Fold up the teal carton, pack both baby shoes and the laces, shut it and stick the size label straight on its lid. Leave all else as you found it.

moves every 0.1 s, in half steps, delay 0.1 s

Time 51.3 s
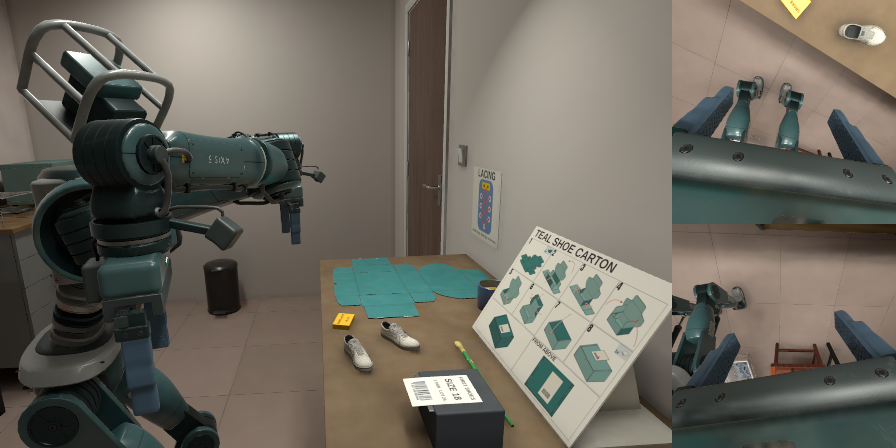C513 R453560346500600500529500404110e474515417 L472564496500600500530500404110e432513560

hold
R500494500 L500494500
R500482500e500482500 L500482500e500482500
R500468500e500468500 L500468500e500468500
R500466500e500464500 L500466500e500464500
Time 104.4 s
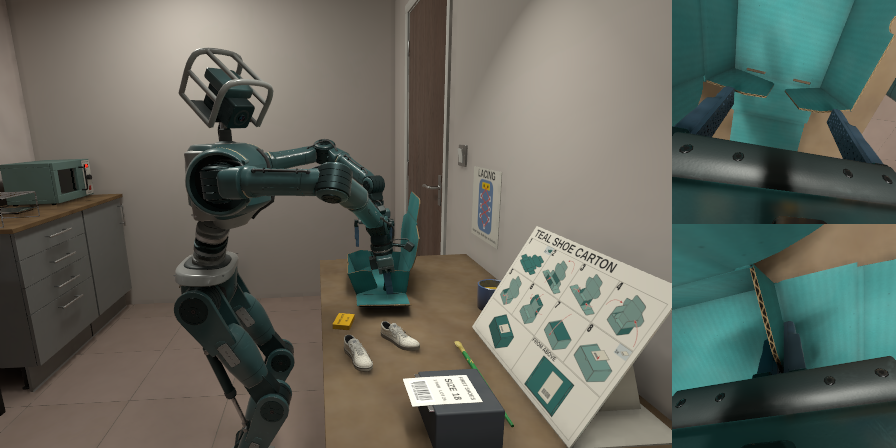C513 R540626556515599499497500400003e500532502 L533603610499600499400499503108e491521667

hold
hold
hold
L504504501
L506506499
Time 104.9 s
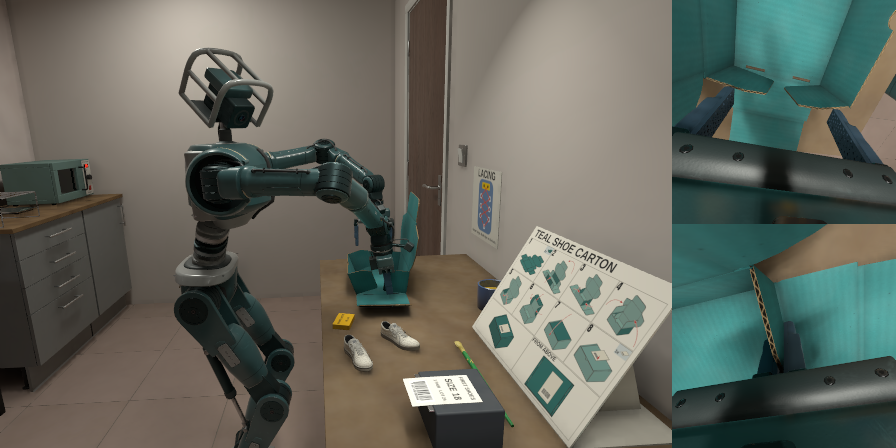C513 R540626556515599499498500400003e500532502 L533602610499600499400499503108e491521666

hold
hold
hold
L496516502
L490528503500500500480
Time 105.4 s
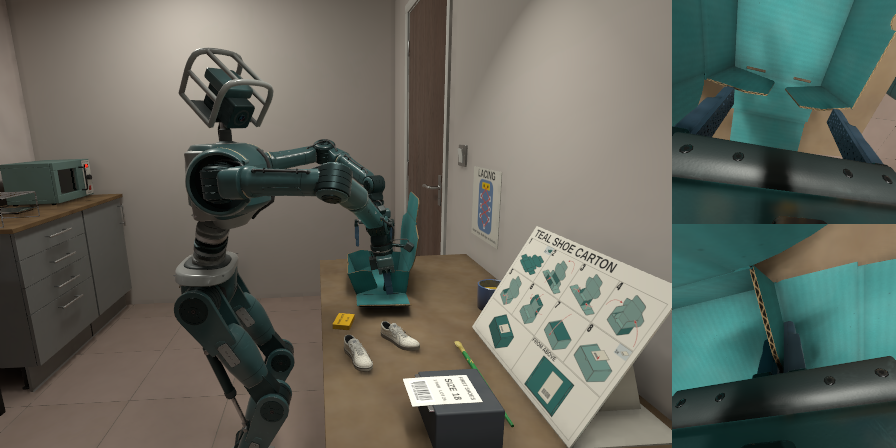C513 R540627556515599499498500400003e500532502 L533604610499600499400499503108e491521666

L495534504
L503530502
L509526501
R498516499501500506516 L510528500500500500489
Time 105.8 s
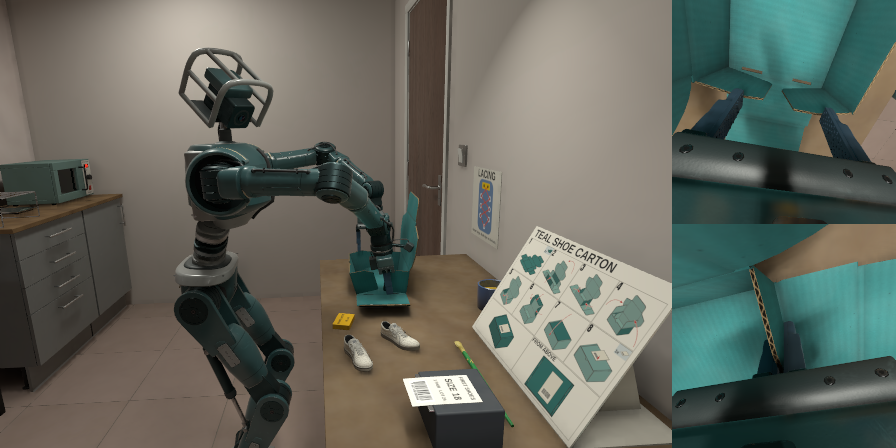C513 R540627556515599499498500400003e500532503 L533608610499600499400499503087e491524666

R490508500 L507532500
R484490501500502503516 L507532500500500500494
R490448500501502498500 L506534502
R506406499502500497500 L506534502
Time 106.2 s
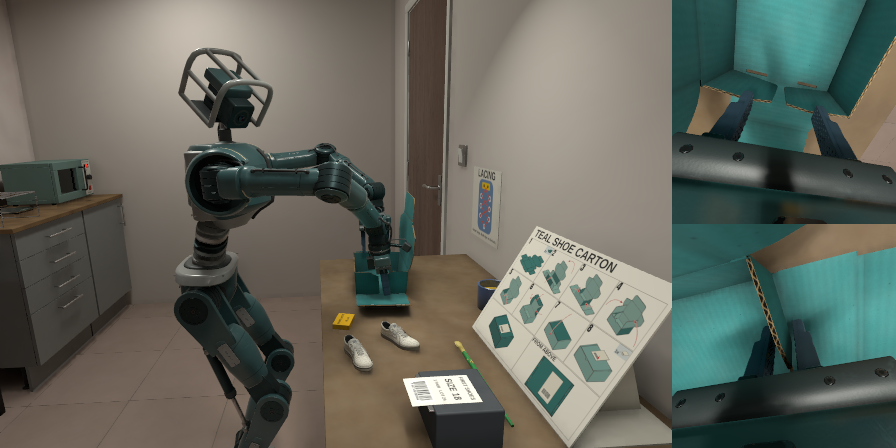C513 R537623556515599500497500400022e499530501 L534609610501600499400501503069e492525666

R510398492505498496500
R508412481506498499478e477448457 L503536502
R504440459507498500500
R504466439510498500500
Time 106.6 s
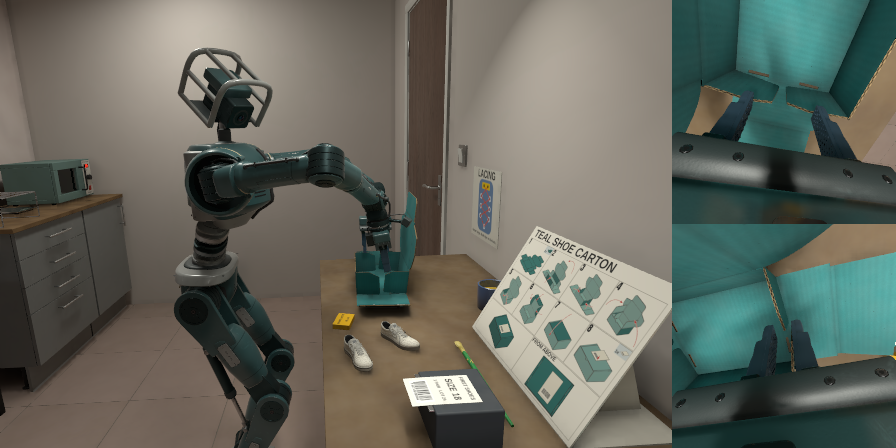C513 R538603552517598504498504400010e494519491 L535609610502600498400502502068e492525666

R504498415512498501500
R507516400513498502500e446518413
R505528391513498502500e439522416
R504532390512498501500e438526425
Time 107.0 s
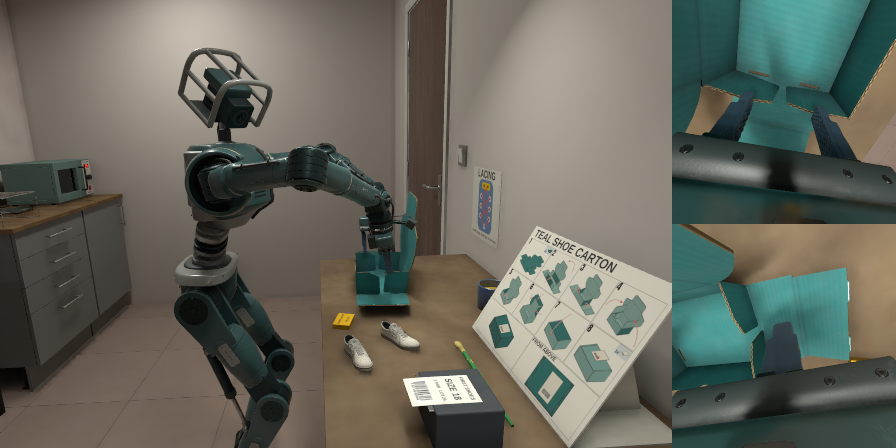C513 R538604533517598514500514401000e483522473 L535609610502600499400502502068e492525666

R503538395509500501500e443528438
R505542406507500500500e457522457
R505550430e472524473
R507556456e490524490
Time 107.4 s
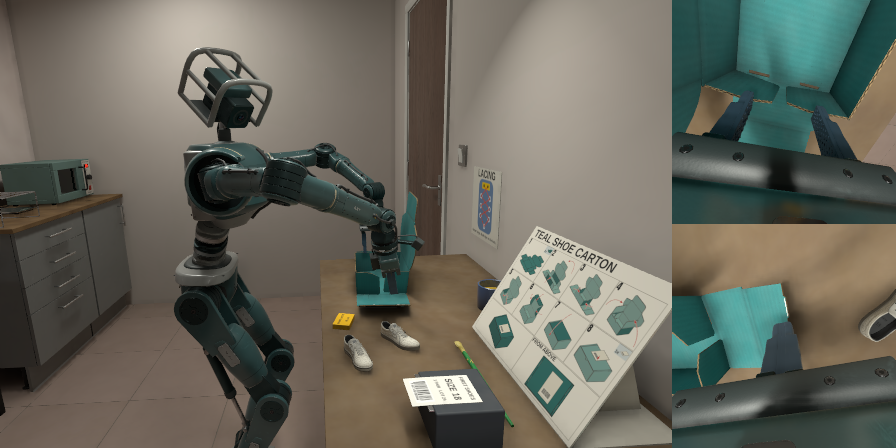C513 R537612513517597519500520402000e474528463 L535609610502600499400502503068e492525666

R508566481
R509566501
R505544506
hold
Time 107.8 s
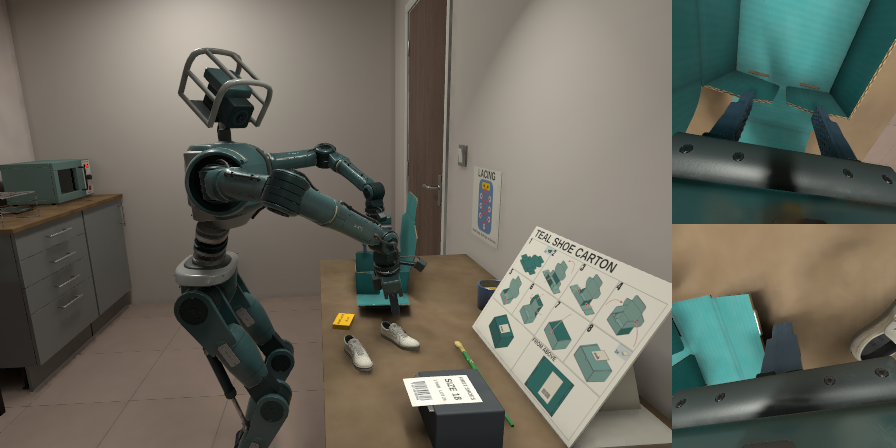C513 R538624512517597519500519402000e476533465 L535609610502600499400502503068e492525666

hold
hold
R506502516 L499536504501502508486
R505498531502500501500 L498536503
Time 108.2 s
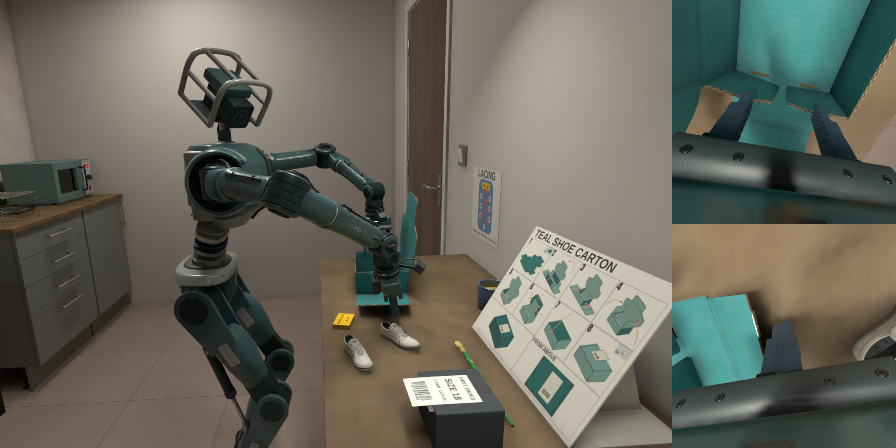C513 R538624512517597519500519402000e476533465 L535609610502600499400502503065e492525666

R503488534506498502500
R503478527513498502500 L499530504
R505472535522496501500 L500528503
R505472542526496501500 L500528503
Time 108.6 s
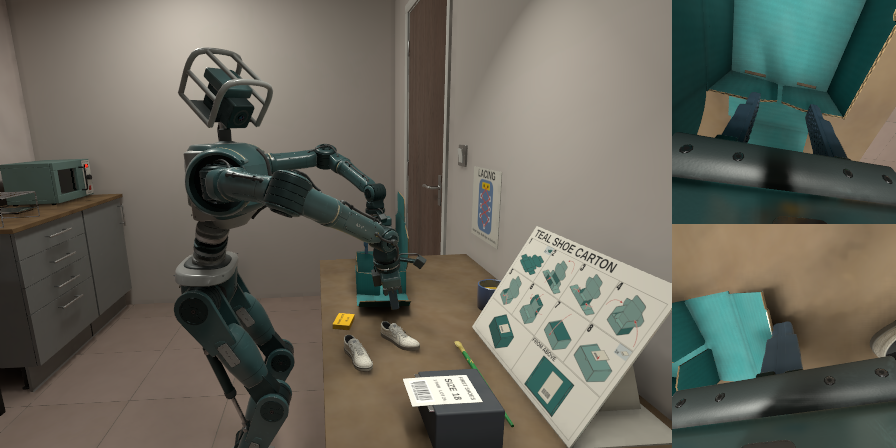C513 R538619518517595527501528404000e476533465 L534610610499600499400499503054e492526665

R503478544526496501500
R502486538523496502500
R502488536522496503500e502508501
R500494534520496507500 Le501502496
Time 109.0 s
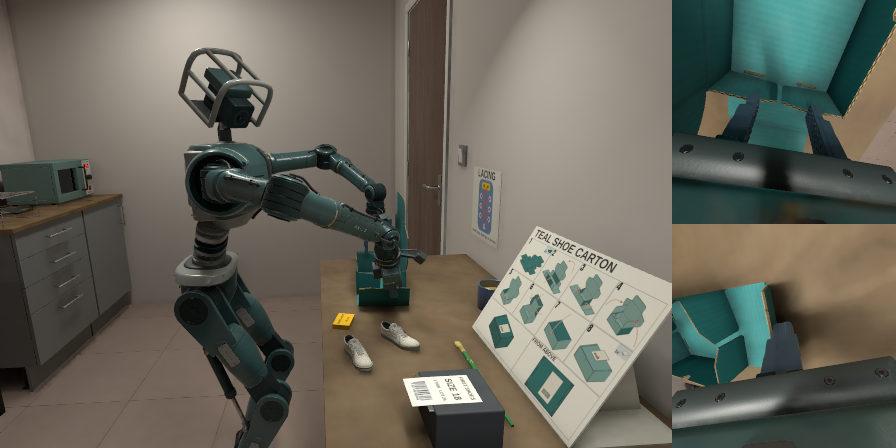C513 R538615527515589544503544410000e475535464 L534610610499600499400499503054e492526665

R501516530508498506500 L499528504
R499540522494500505500
R501544513482502505500
R501538508478502507500
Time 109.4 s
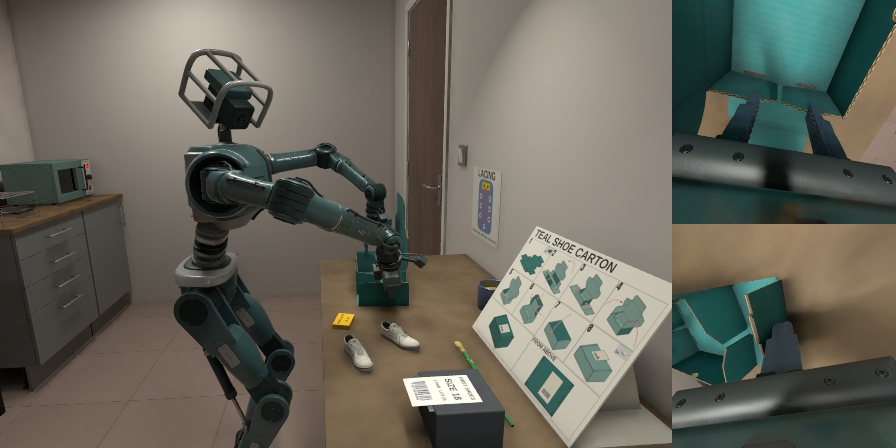C513 R538620531511590543502543410000e479536468 L534610610499600499400499503054e492525665

R502534504475502507500
R502534504475502507500e536486540
R501534508479502505500
R502530511484502506500
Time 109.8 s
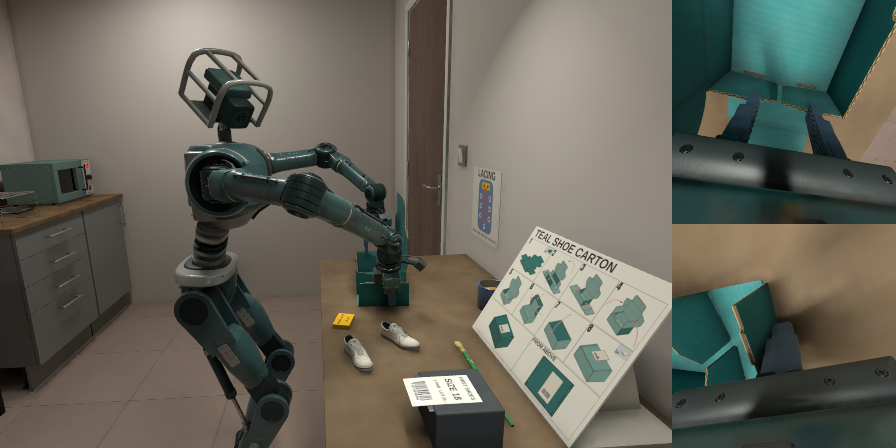C513 R538625531508596528499528404000e485534475 L534610610499600499400499503054e492524664

R501512513
R502488514496500502500
R502470518
R503462524503498500500
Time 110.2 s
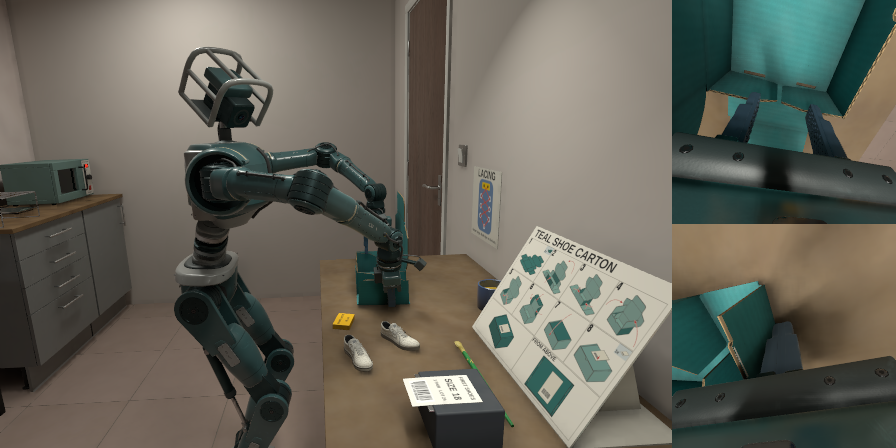C513 R538624532507597522498522403000e487532477 L534610610499600499400499503055e492524664

R503460531511498495500
R502460538517498493512
R504464537524496490500
R505472535530496489524
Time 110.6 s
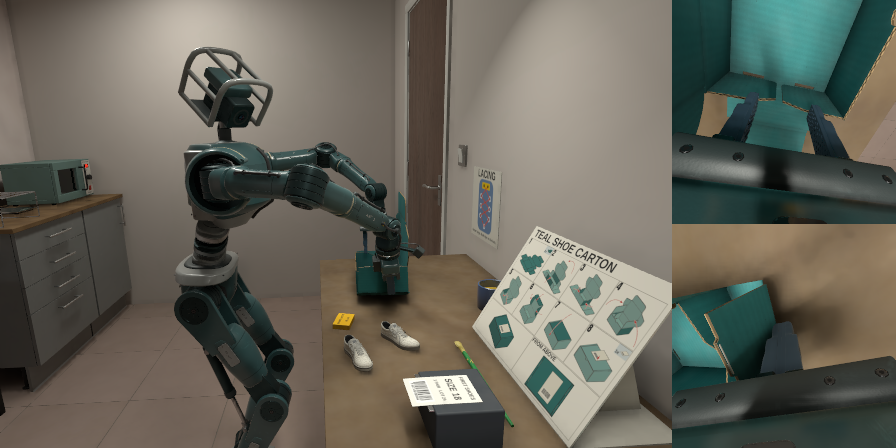C513 R538615537511594531500532405008e484530474 L534610610498600499400499504052e492524664

R504484532531494490500
R505492535530494492519
R503498534526496494500
R503504531519496497514
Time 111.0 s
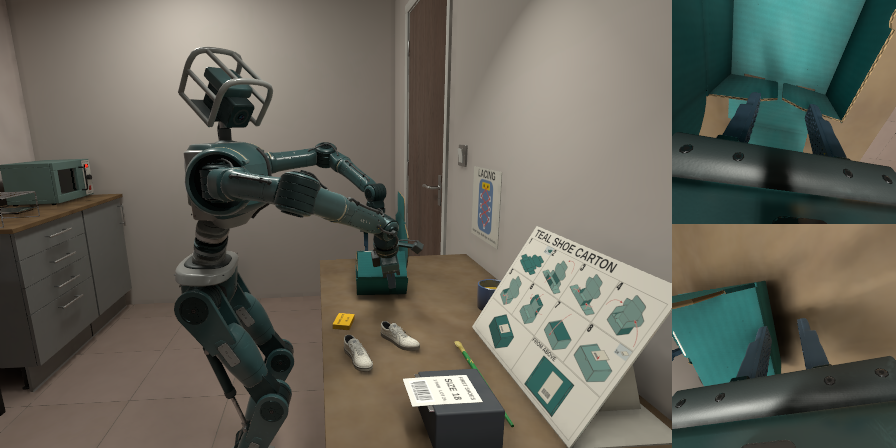C513 R539611543516585551505551414036e480535469 L534610610499600499400499504053e492524664

R503506527513498499500e507512507
R503504527506498502505
R503498527500500500500
R503490527496500499504
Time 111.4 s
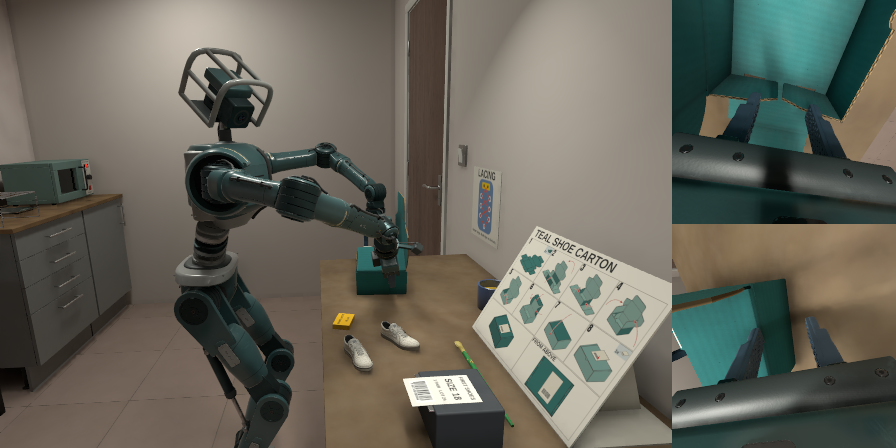C513 R540610549515581556506556417049e482536471 L534610610499600499400499504053e492524664

R503490524
R505494518
R503500510
hold
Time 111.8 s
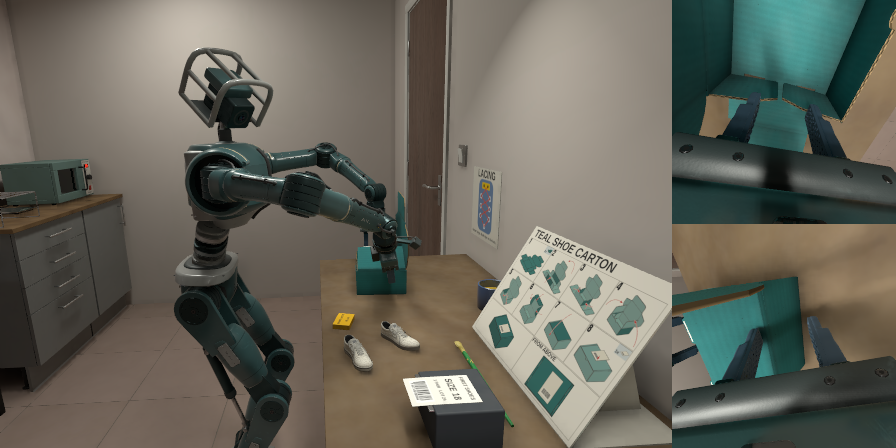C513 R540609552516582555507555417053e483534473 L534610610499600499400499504053e492524664

hold
R506502523499500502504
R506504543496500499509
R508508552491502496500
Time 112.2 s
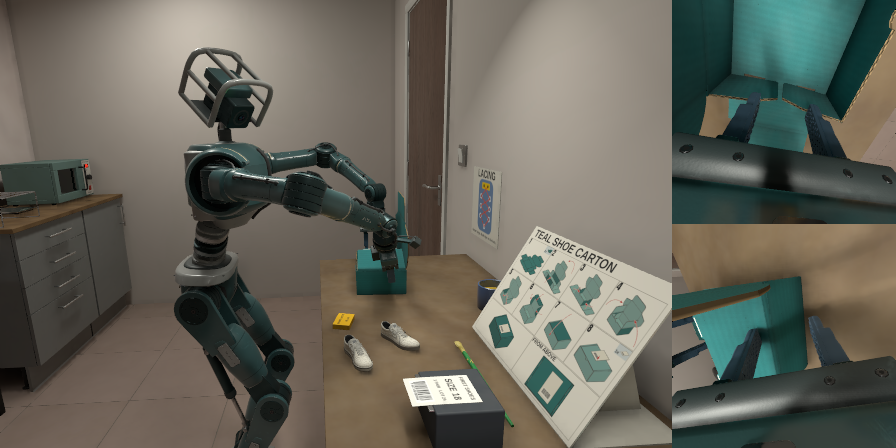C513 R540608556516583554507554416062e486534475 L534610610499600499400499504053e492524664

R504516547483504493500e538468551 Le500512500
R502526536477504491500
R501534523471506489494e533472557
R501540506469508488500e526490547
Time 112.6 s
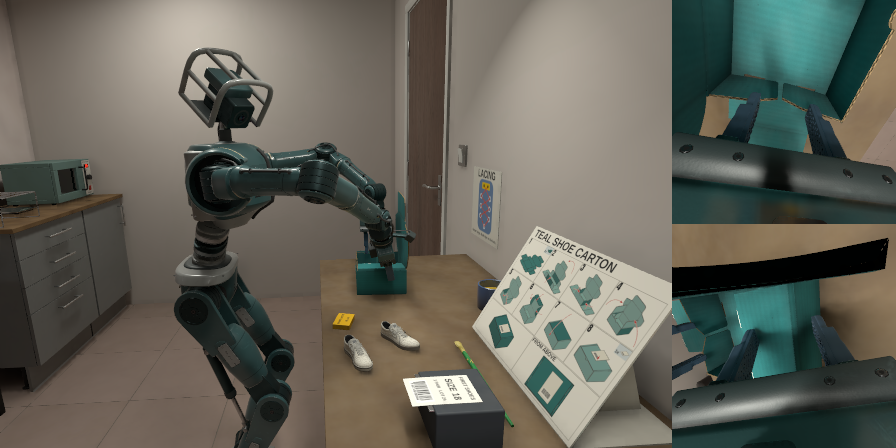C513 R540612563523589540507540409057e493528486 L534610610499600499400499503053e492525664

R502540494468508487487e520506538
R500538490468510487500e518510534
R498532489470510487490e516504536
R500526490474510489484
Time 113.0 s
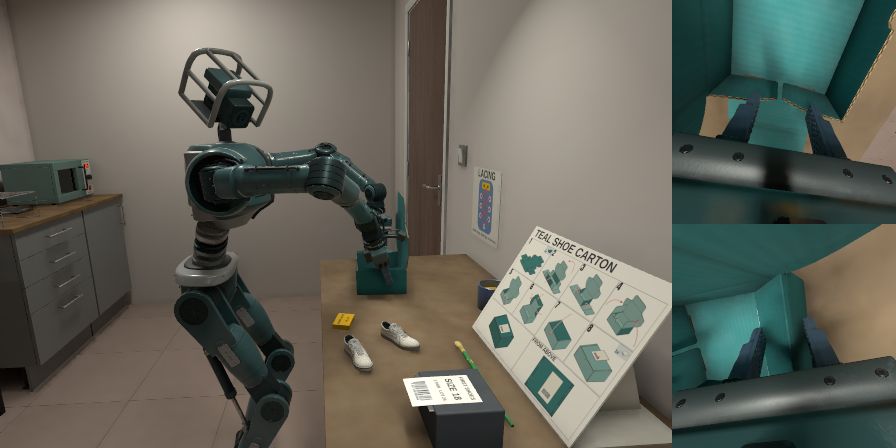C513 R540618561534592518504518402039e497528493 L534610610499600499400499503054e492524664

R500522490474510489490
R502524490477510491490e513520531
R506534485482508495490e507536517 Le502518501
R504538483488506499477e503536510
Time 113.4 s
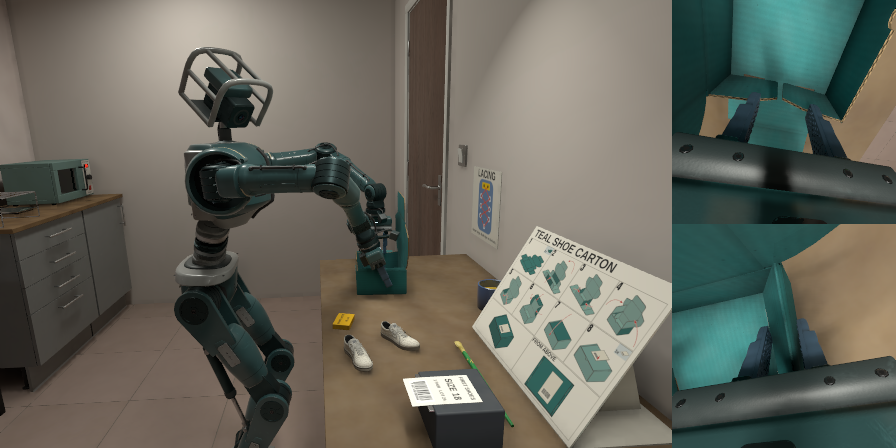C513 R540621560542591501498502400024e499530499 L534610610499600499400499503054e492525664

R505538489
R503542495
R502546501
R502546501
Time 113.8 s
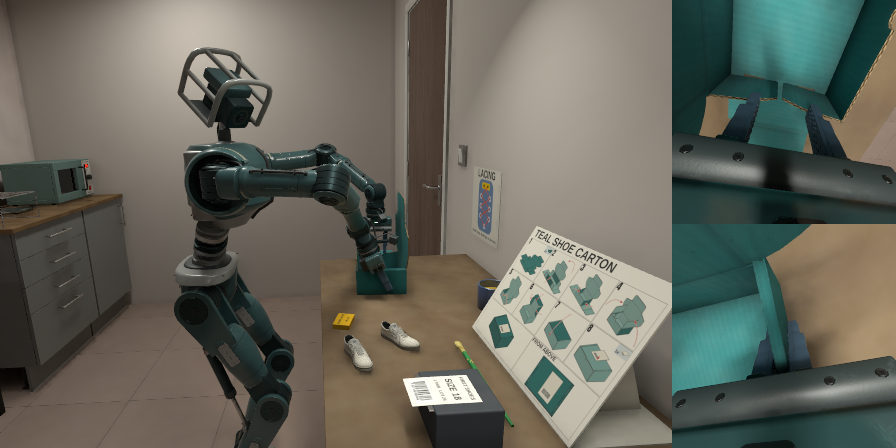C513 R540624558543590498496499400011e499533500 L534610610499600499400499503054e492526665

R500550503
R502550501502498504496
R503550502
R505546503501498498504
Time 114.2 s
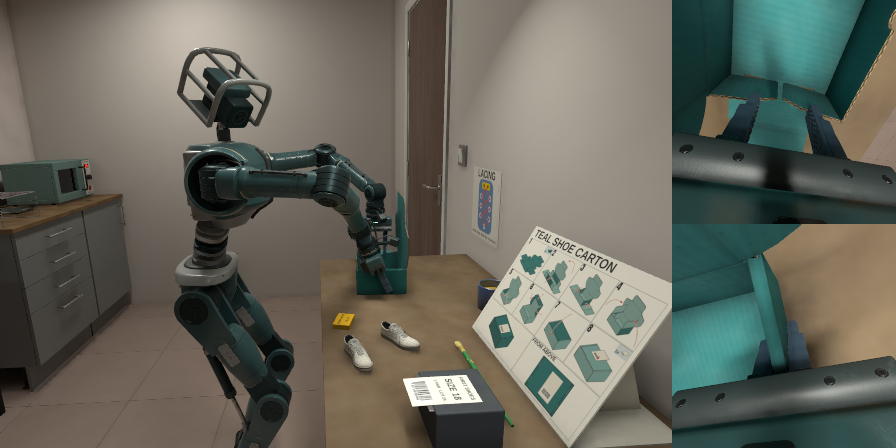C513 R540625558541591498496499400009e499534500 L534610610499600499400499503054e492526665

R506506502499500502510 L507506500
hold
hold
hold
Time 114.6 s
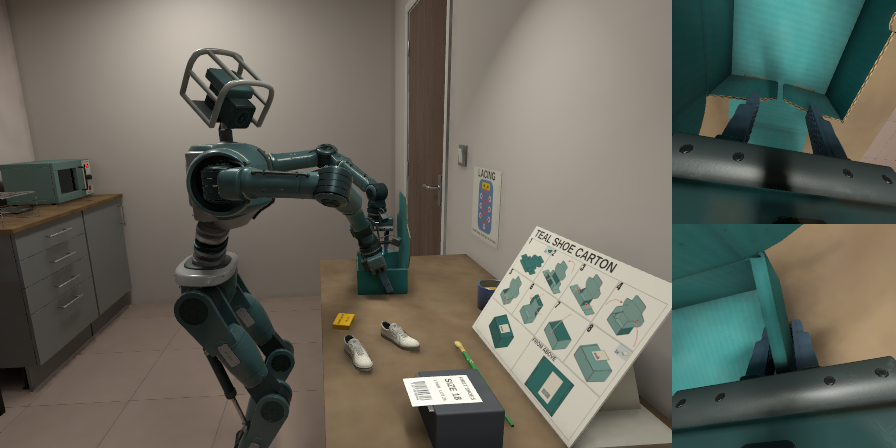C513 R541625558539592498497499400020e499534500 L535610610499600499400499503054e492526665

hold
R502508497500500497490
hold
R501510496
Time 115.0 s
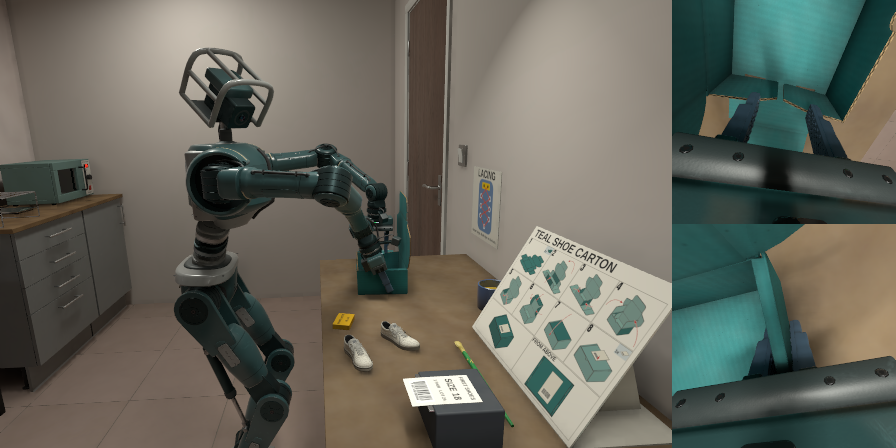C513 R541625558540592498497499400011e499534500 L535610610499600499400499503054e492525665

hold
hold
R501500498501500496495 L497514500
R501492498502500494500 L497520500
R502490501 L499526502
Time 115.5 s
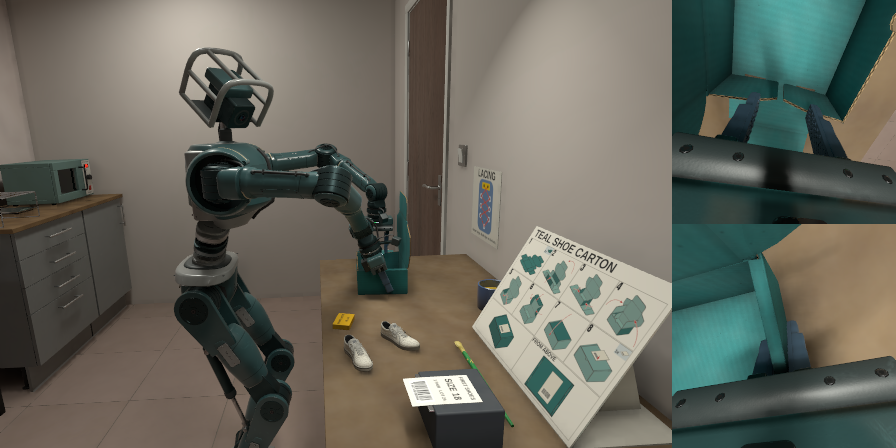C513 R540625558540592498496499400009e499534499 L535610610499600499400499504054e492525665

R504490501 L498532503
hold
R504496501505498493504
L497532500
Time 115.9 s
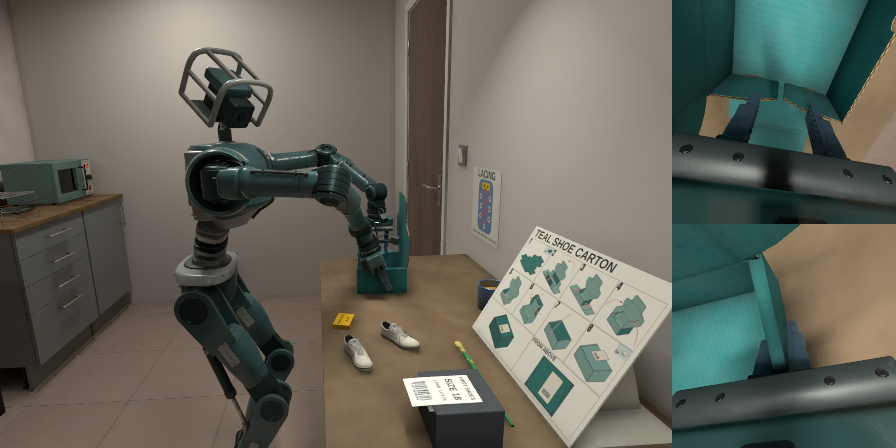C513 R540624558540592497495498400009e499533500 L535610610500600499400500504053e492526665

hold
hold
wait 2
R503506500503498495500
R500516500503500495500
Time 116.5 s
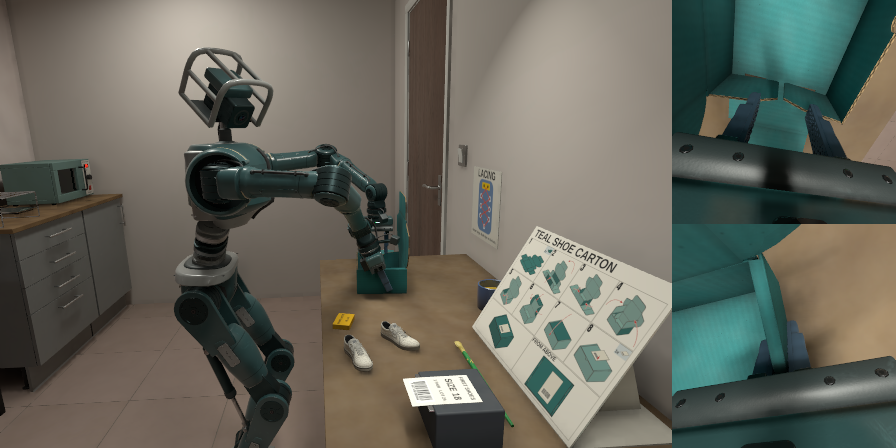C513 R540624558541591497495499400009e499534499 L535610610500600499400500504053e492526665

R500522500 L498532503
R500530500e501516506
R500538500e501518506
R500546500e501524508
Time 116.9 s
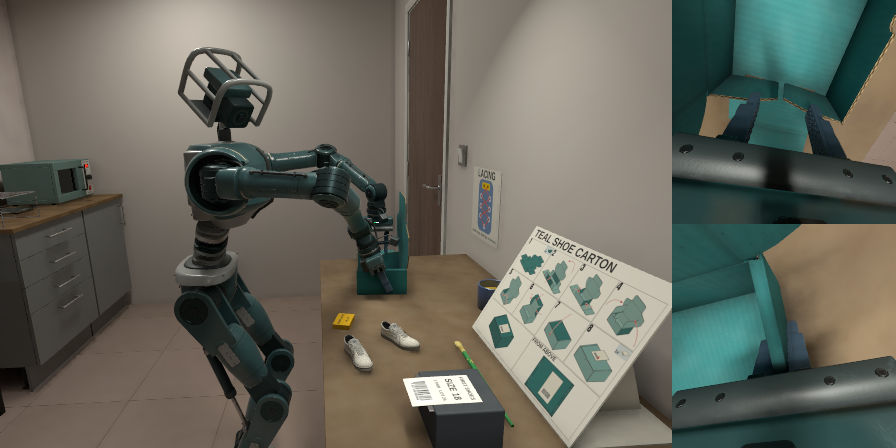C513 R540625558542591498495500400010e499534500 L535610610500600499400500504053e492526664

R500546500
R500546500
R500546500
R500546500501500498510
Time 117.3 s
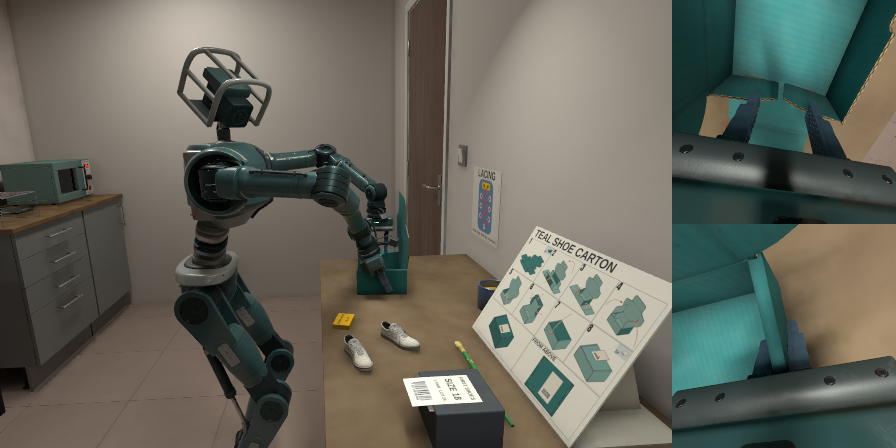C513 R540625558542591498495500400010e499534500 L535610610500600499400500504053e492526664

R500544500501500498503
R501540498
R502530497
R502520497496500495500
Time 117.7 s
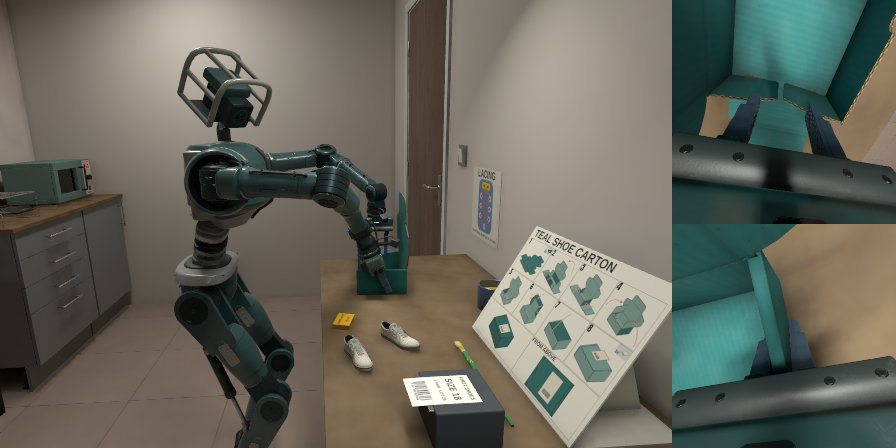C513 R540625558540592499495501400013e499534500 L535610610500600499400500504053e492526664

R502518497
hold
hold
R500520497498500496487 L495506514500494500500
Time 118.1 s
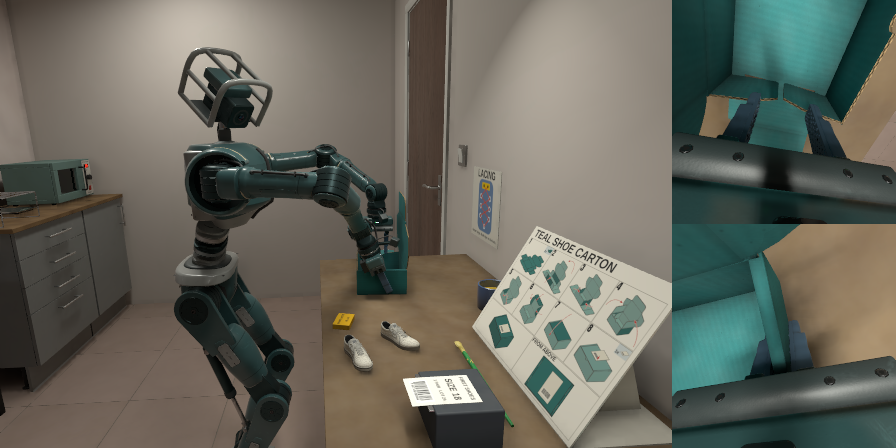C513 R540625558541591499495501400013e499534499 L535610610499600499400499504053e492526664

L494482525498484499460
L493470541493472495460
L498466552490460493460e468470560
L501484562489446492460e462480564
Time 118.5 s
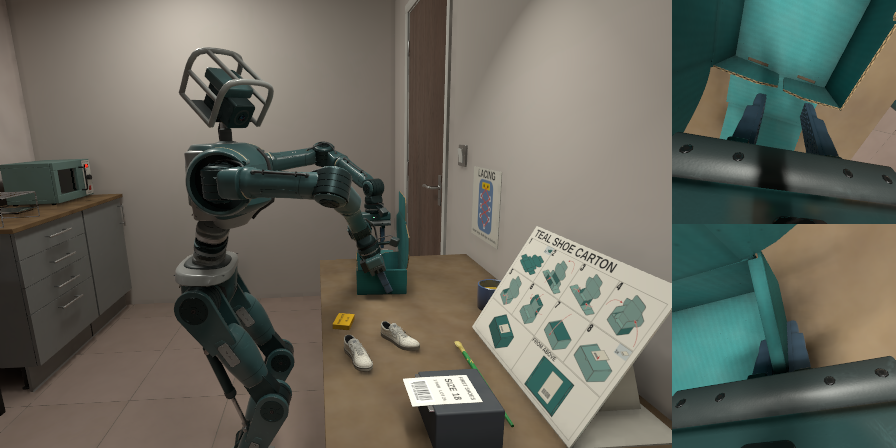C513 R540625558541591498496500400009e499534499 L534605617503600495401502485032e488522674

L507498566487438494500e462492561
L517508563485436497500e466504552
L526510557484434499500e471508541
L532512552483434500500e478512531
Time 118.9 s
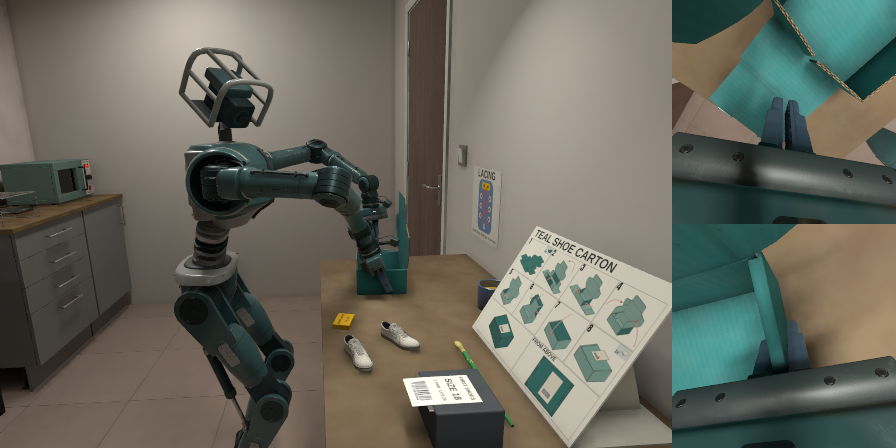C513 R540625558541591498496500400009e499534499 L537605630510599488419501442000e481522685

L534514553483434503500
L528518558484436506500
L522522567483436507500
L514528574484438509500
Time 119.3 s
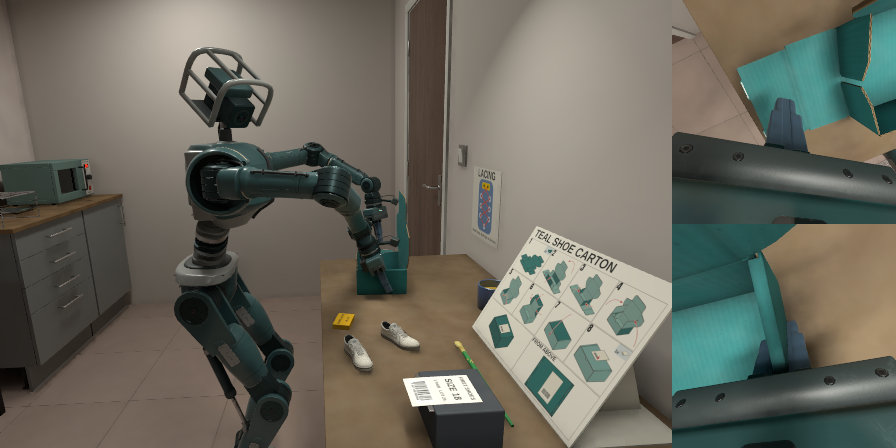C513 R540625558541591498496500400009e499534499 L542608643514597481455489412000e476526691

L509532575486444510500
R500518497501502496500 L506542558490454510500e489522512
L505552538494466508500e499522502
L504564515497480505500e512526489
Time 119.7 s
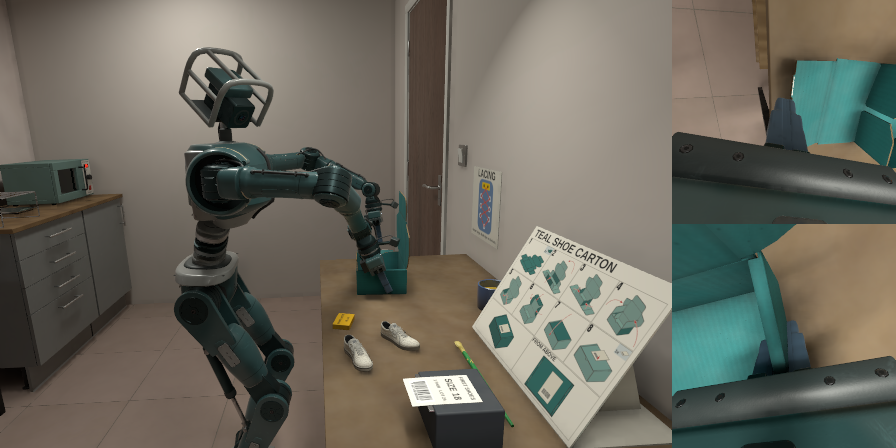C513 R540625558541591498496500400009e499534499 L544616655514597479488480403000e474531694

L504564501500492500500
L503544495
hold
L503502500
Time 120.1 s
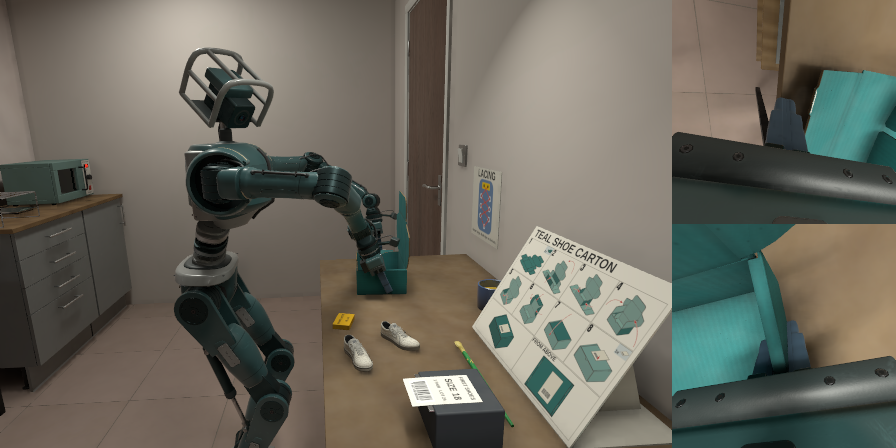C513 R540625558541591498496500400009e499534499 L544625655515597479492480402000e476535692

hold
L502500497
L500494486499498502500
L502488472496498499500
L502480470491500499500
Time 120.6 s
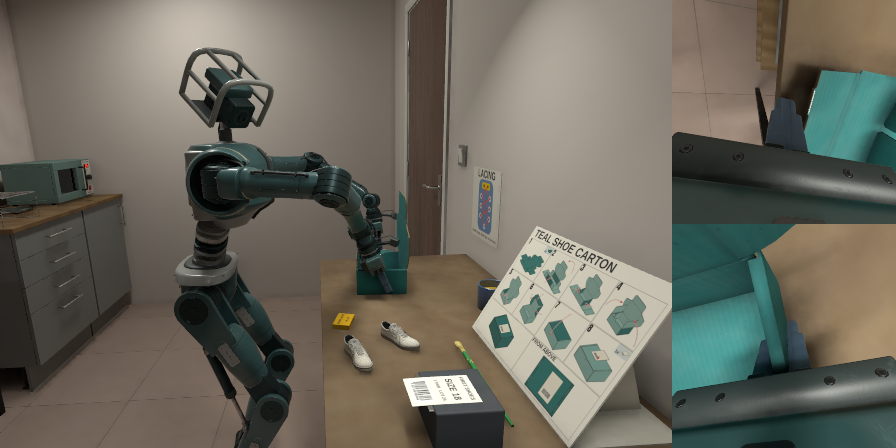C513 R540625558541591498496500400009e499534499 L544624653515597479493479402000e476534691

L500476473487502501500
L499472467479504502500
L499472460474506502500
L497480459475506504500
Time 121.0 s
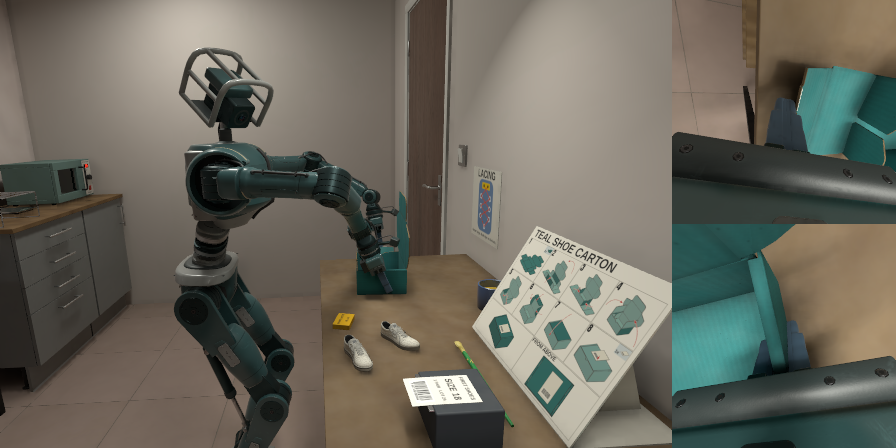C513 R540625558541591498495500400009e499534499 L544618647514593467491468406000e474535693

L496484461477504506500
L496488463478502507500
L499492467482502505500
L498514472492502504500e511508488
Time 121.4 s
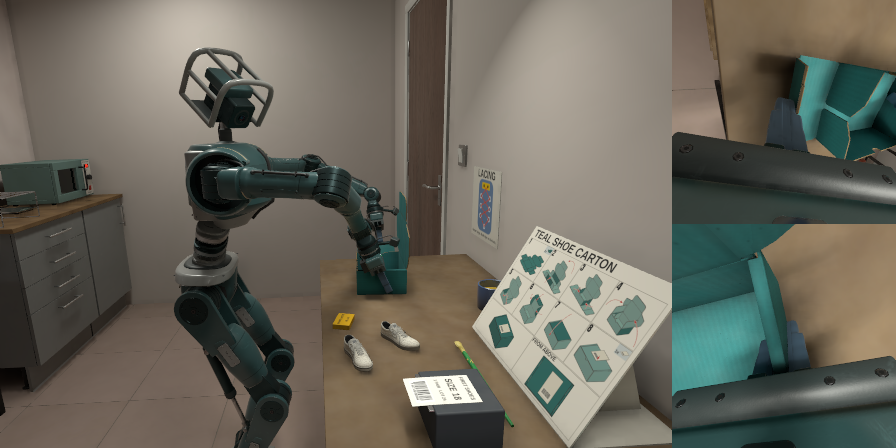C513 R540625558541591498495500400009e499534499 L543614639510587453490453412000e474538693

L499538480507500505500
L499544487517500504500
L502538494522498503500
L501532496524498504500
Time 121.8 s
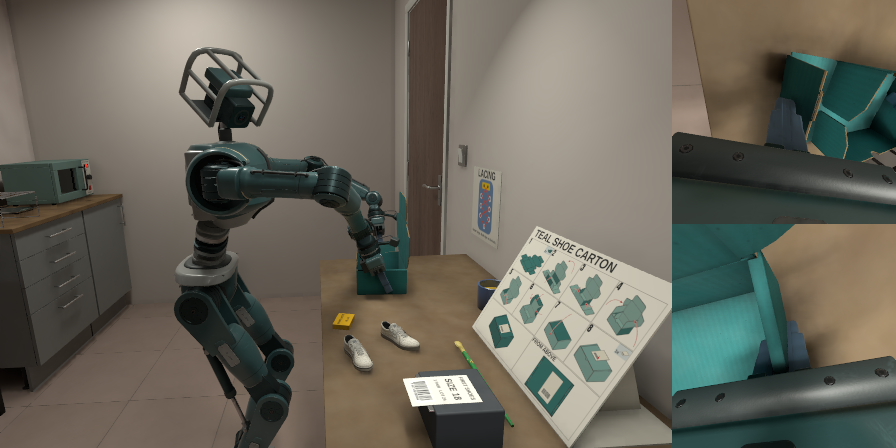C513 R540625558541591498495500400009e499534499 L543620636508590457492458410000e478538688

L501532496525498506500
L500534493523498506500
L501530488517498504500
L501508488508500503500
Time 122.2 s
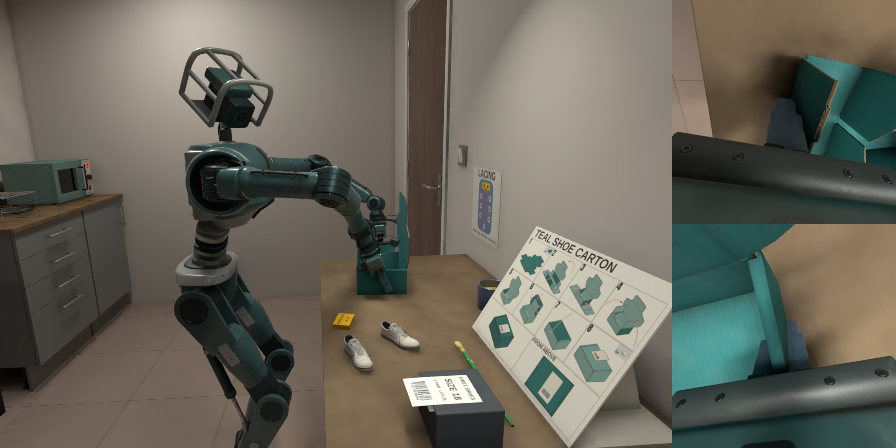C513 R540625558541591498495500400009e499534499 L543626635505596472495473404000e483537682

L500486486
L498470482e505476496
L499462477
L499460470492502497500
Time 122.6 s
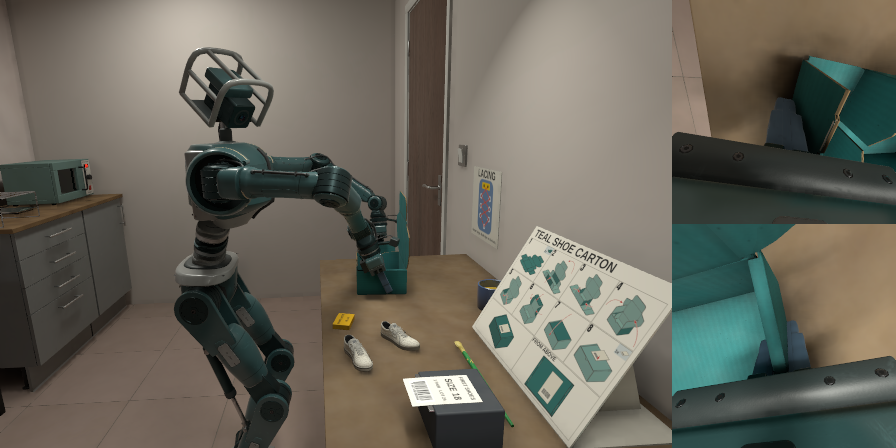C513 R540625558541591498495500400009e499534499 L543622634505597475495475403000e484533682

L499462463483502493512
L499468463474504492500
L499476463470504491523
L498488464469504493500
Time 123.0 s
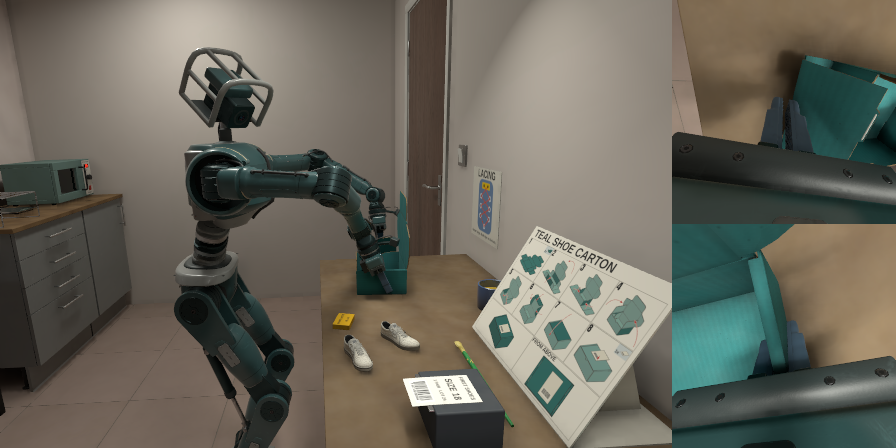C513 R540625558541591498495500400009e499534499 L543614629509593464492464407014e480532687

L498494464470506494517
L499500467473506496500
L499504470480504498514
L500506473487502501500
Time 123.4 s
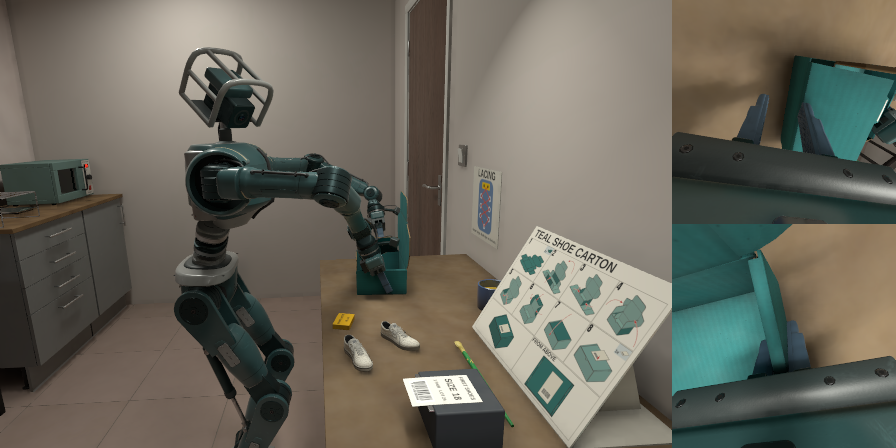C513 R540625558541591498495500400009e499534499 L543610623512583445488446417040e477538690

L500504473494502501506
L500498473e510492490
L498490474504500501503e515478486
L501490478504500501500
